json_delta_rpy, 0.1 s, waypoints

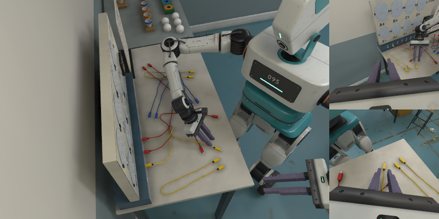R 370 -83 58, -24 52 -82, 91 41 -1, 24. L 464 227 307, 56 -66 -50, -76 -64 0, 24. Base. Camera 829 247 1087, -33 -49 -81, -76 65 -8

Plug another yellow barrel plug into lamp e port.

{"right": {"position": {"x": -4.4, "y": 10.3, "z": -10.0}, "rotation": {"roll": 0.0, "pitch": -0.1, "yaw": -0.5}}, "left": {"position": {"x": -0.3, "y": 0.1, "z": -0.3}, "grip": 0.18}, "base": {"forward": 0.0, "left": 0.1, "turn_left": 0.0}}
